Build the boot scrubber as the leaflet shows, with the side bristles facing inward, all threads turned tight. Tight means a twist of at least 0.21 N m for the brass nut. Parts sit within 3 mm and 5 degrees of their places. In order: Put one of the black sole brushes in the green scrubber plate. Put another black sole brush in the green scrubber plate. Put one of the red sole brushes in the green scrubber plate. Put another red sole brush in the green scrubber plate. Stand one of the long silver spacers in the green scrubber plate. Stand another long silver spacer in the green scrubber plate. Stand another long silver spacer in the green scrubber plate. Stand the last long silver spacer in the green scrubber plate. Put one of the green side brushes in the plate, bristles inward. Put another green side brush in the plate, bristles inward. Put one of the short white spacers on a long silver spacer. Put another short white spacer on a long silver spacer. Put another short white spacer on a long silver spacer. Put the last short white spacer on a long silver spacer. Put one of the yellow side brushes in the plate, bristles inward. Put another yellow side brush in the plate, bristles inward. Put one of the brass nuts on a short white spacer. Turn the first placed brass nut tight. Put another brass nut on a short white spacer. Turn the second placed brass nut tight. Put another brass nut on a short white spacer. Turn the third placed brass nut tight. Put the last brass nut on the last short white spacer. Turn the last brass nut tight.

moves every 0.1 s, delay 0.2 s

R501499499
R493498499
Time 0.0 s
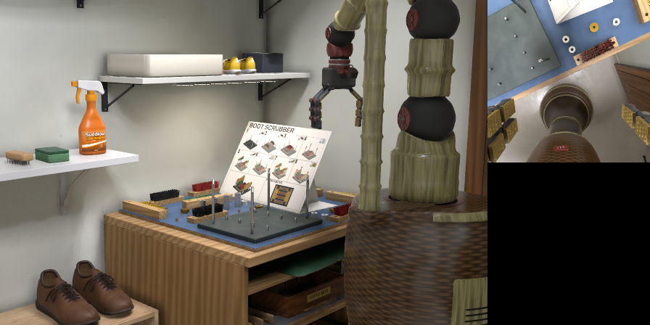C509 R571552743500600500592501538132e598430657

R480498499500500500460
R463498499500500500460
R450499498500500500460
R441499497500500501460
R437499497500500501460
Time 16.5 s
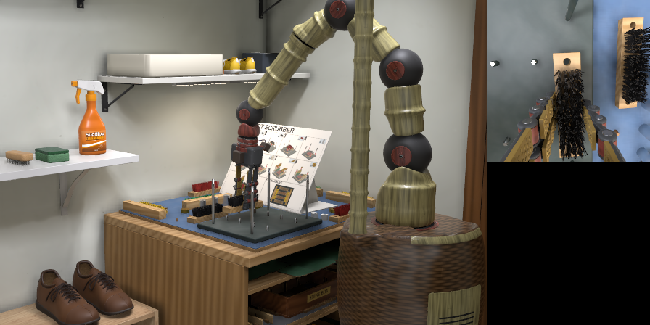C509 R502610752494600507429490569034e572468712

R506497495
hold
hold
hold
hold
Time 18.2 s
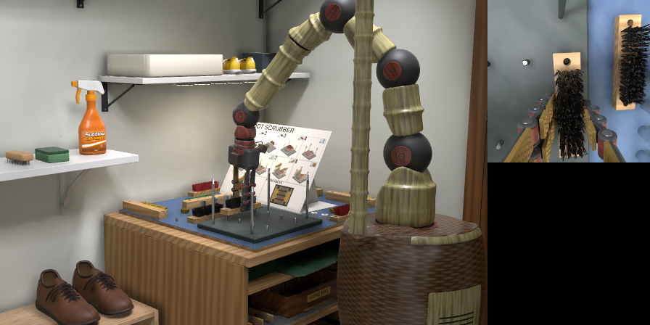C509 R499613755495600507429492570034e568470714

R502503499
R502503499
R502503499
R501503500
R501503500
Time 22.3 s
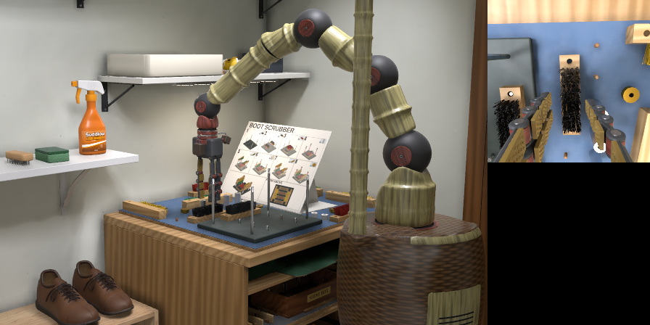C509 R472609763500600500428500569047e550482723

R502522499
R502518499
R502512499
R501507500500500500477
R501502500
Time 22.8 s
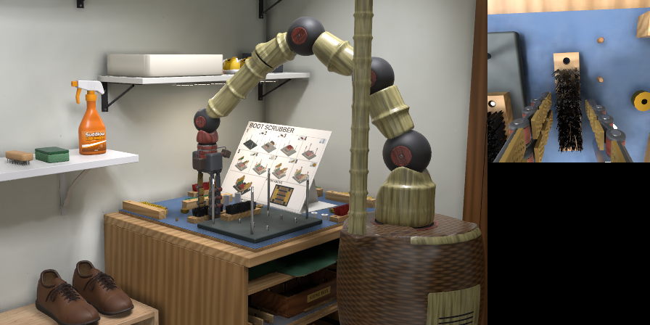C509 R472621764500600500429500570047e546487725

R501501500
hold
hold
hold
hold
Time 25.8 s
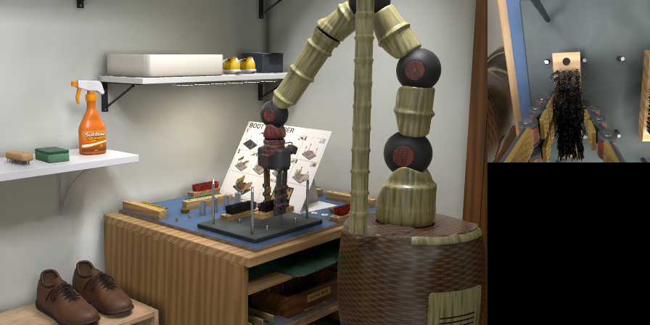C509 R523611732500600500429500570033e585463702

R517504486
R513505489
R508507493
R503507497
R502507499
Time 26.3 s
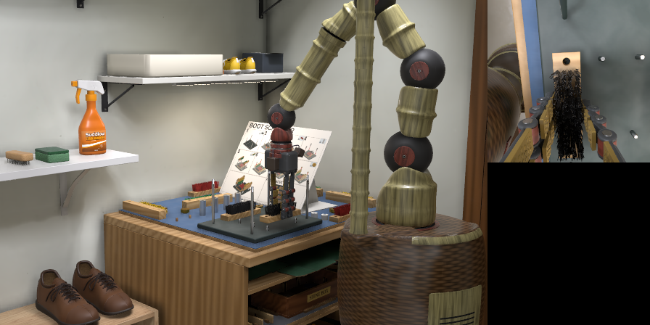C509 R529614727500600501429500570033e588462700

R501507500
R501507499
R502507499
R502504499500500501500
hold
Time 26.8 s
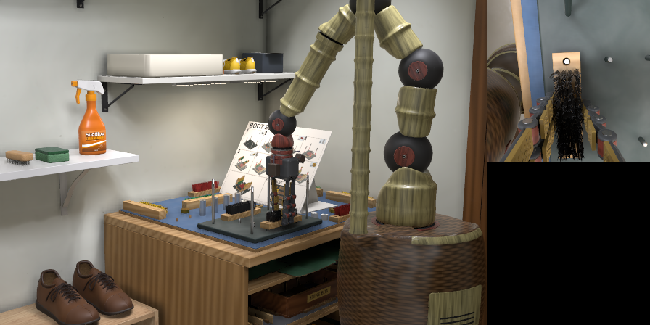C509 R529618726501600500429500570033e585464702

hold
R501499500500500500511
hold
hold
hold
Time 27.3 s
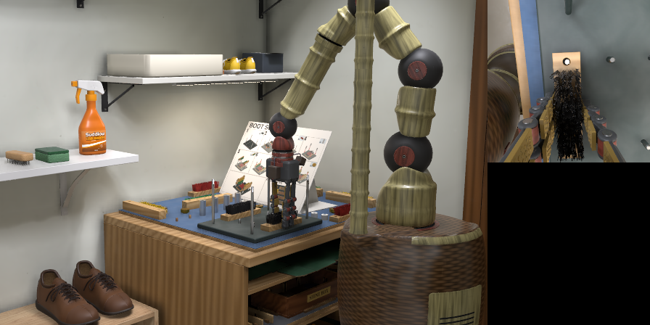C509 R529619726500600500429500570033e584464702

hold
hold
hold
hold
R501485499
R500472501
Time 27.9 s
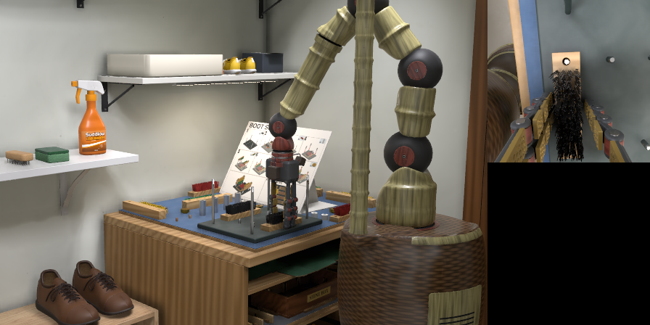C509 R529619727500600501429500570044e584464702

R495461511501500501500
R491461523502500501500
R481470540504499501500
R475483551505499502497
R472493557506500502500
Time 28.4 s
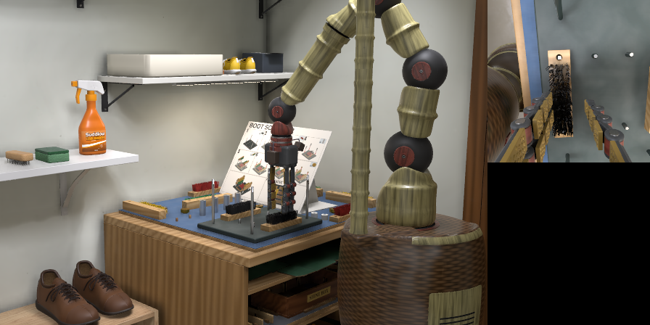C509 R525603735498600503428497570044e592460700

R472496558508500503500
R473497557509500503500
R474498557509500503500
R472498557509501503500
R471499557508501503500
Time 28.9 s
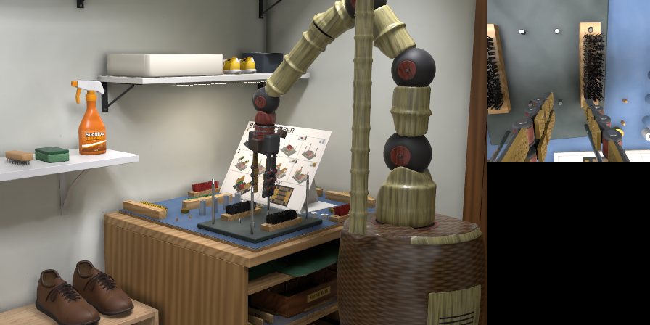C509 R512601761495599513428488569041e581464711

R471500557509501503500
R472501557509501502500
R472502557509502502500
R471503557509502501500
R472504557510502501500
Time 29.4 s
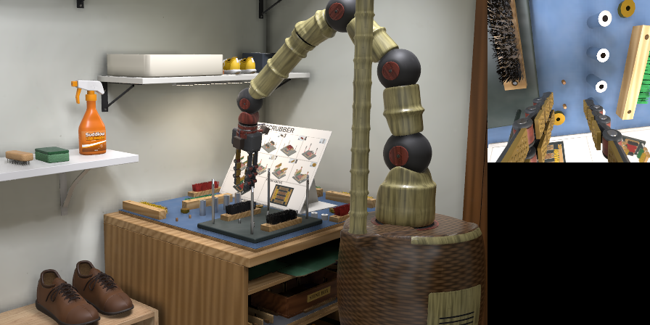C509 R498602790493596525430477568041e568472723

R473505557510501500500
R474506557511501500500
R475507558512502500500
R476508558512502500500
R477508558510501500500
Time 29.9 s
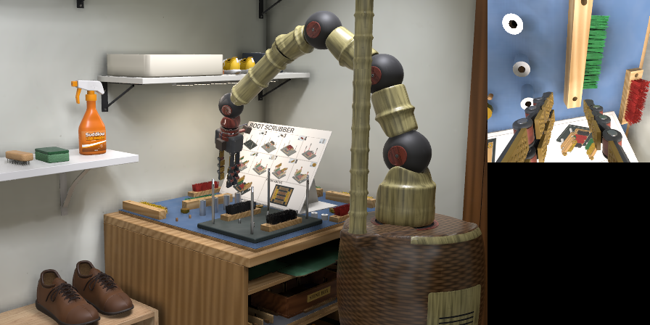C509 R484605819495592540432467565041e555486737

R478509555505501497500
R479510552499501495500
R481508544493501495500
R486505535487500497500
R489500526484499499500
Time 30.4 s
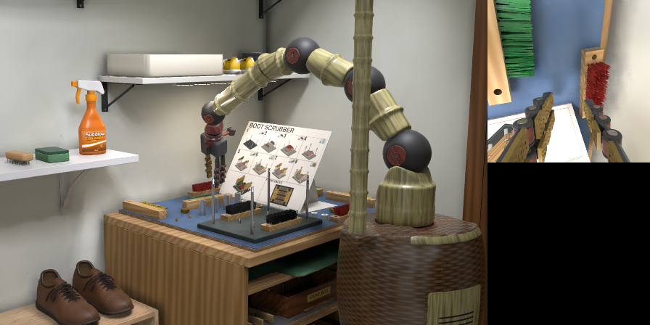C509 R472610847501589546431467565041e543507753

R494496516481498504500
R496494507480497508500e501552534
R500494501484497510500
R501496498489498508500
R502498497495499505500
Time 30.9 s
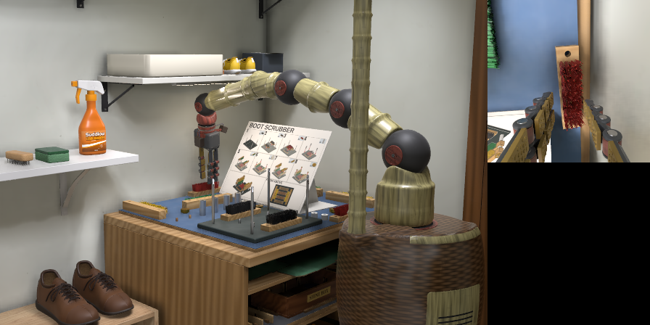C509 R467610857496599516430486570041e542527768

hold
hold
R501498498500500500500
hold
hold
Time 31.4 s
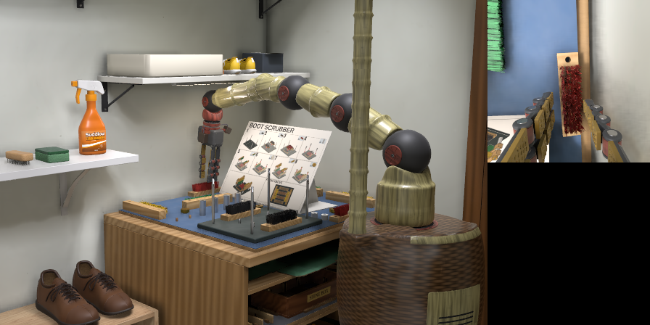C509 R467610856490599509430486570041e543528770

hold
R503498498
R503500498
R501507500
R499516502500499500500
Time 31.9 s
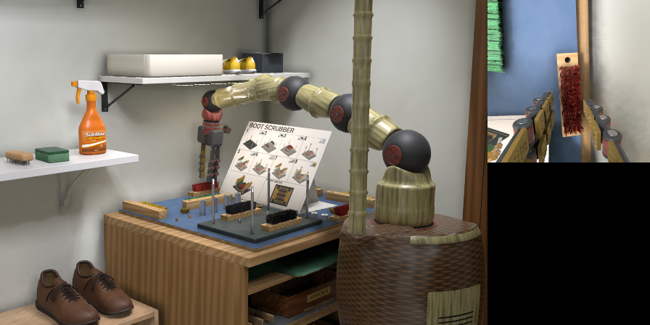C509 R467610856491599509430487570041e543528770

R499522503
R500522501
R501515500
R501508499500500501482
R502504498
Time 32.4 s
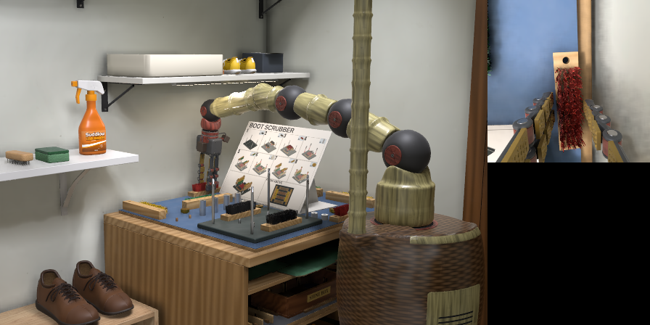C509 R466620858491599509429487570041e541536772

R502502498
hold
hold
hold
hold
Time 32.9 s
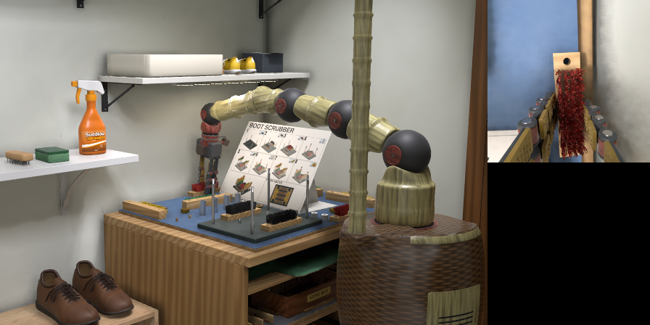C509 R466621858490599509429487570034e541538772

hold
hold
R503498498
R503498497
R504498496
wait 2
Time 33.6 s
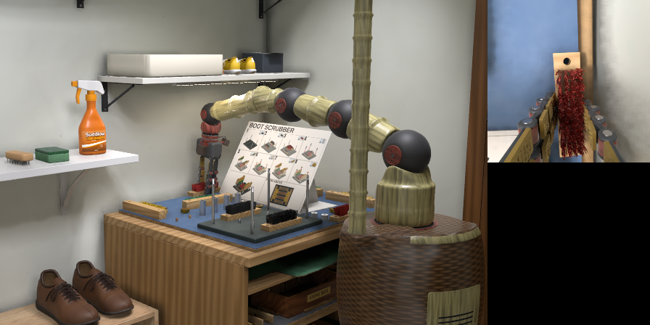C509 R466621858490599509429487570034e541537772

hold
hold
R502486498
R500476496501499502500
R498477488502498506500
R497489479503497509500
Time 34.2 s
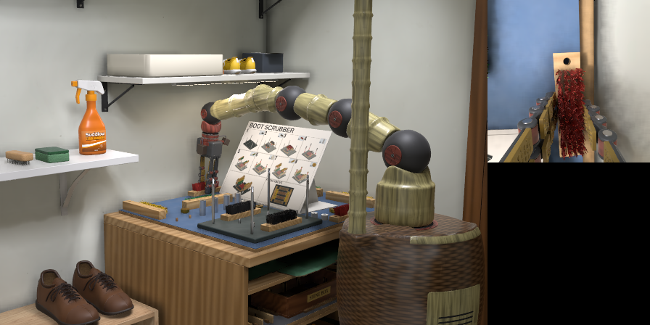C509 R465617858489599509429486569034e542533771

R496496474503497511500
R496495472503497511500
R501492464504498509500
R508488455505499507500
R516482447505500503500
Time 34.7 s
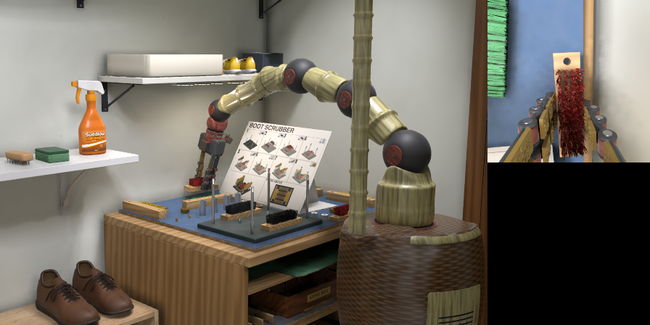C509 R463615845473595514430470565034e548510761

R522480444503500499500
R526480444501501496500
R527483446499502495500
R529484446498502494500
R529485446497501494500
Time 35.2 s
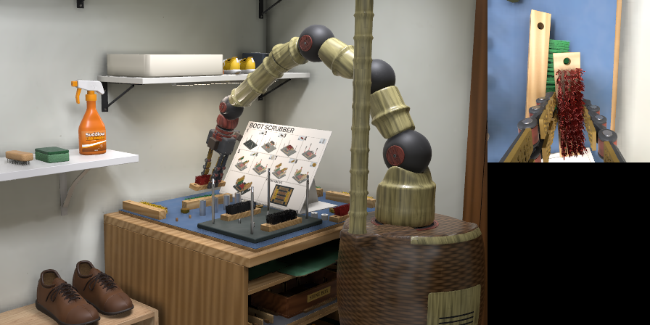C509 R473606818473594521431466564034e558487741

R530486445497501494500
R530489444496502494500
R530491444496502494500
R529492444496502495500
R528493444495501495500
